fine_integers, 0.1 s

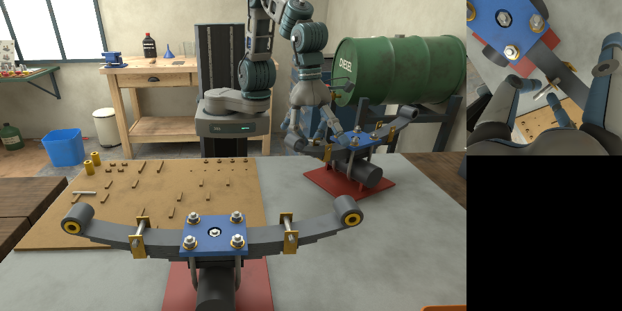R 493 258 154, 16 8 -98, 44 -90 0, 20, tips 0 -20 157, 123 0 139, 0 20 157, -123 0 139. Base. Camera 1216 36 487, -89 1 -46, 2 100 -2
49253,25830,15444,-30092,-6906,-2781,2039,0,-1979,15716,12285,0,13919,0,1960,15741,-12346,0,13861,0,0,0

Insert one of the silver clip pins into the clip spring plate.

47728,24984,15241,-29998,-6888,-3255,2050,0,-1929,15642,12403,0,13849,0,2001,15694,-12409,0,13807,-1,1,2
